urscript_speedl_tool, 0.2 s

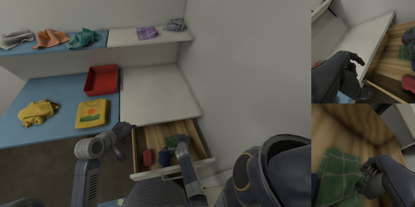R 170 832 290, 16 99 5, 11 -7 99, 19, tips 13 30 123, 21 79 125, 5 50 113, -11 43 105, -22 42 94. L -135 583 245, 9 98 15, -49 18 -85, 42, tips 12 -8 125, 21 -88 125, 6 -44 68, -10 -41 61, -21 -40 55. Base. Head -10 52. Camera 1426, 0 79 62, 100 1 0

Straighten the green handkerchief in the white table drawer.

speedl(in_tool([-0.019, -0.002, -0.011, 0.08, 0.08, -0.06]), a=5) # right
rq_move(169) # right
set_thumb([0.000, 0.000, 0.000]) # right
set_index([0.000, -0.023, 0.001]) # right
set_middle([0.000, 0.000, 0.000]) # right
set_ring([0.003, -0.033, -0.006]) # right
set_little([0.005, -0.030, -0.004]) # right
speedl(in_tool([0.000, 0.000, 0.000, 0.00, 0.00, 0.00]), a=5) # left
rq_move(143) # left
set_thumb([0.000, 0.000, 0.000]) # left
set_index([0.000, 0.000, 0.000]) # left
set_middle([0.000, 0.000, 0.000]) # left
set_ring([0.000, 0.000, 0.000]) # left
set_little([0.000, 0.000, 0.000]) # left
set_base([0.000, 0.000, 0.00])
set_head([0.00, 0.00])
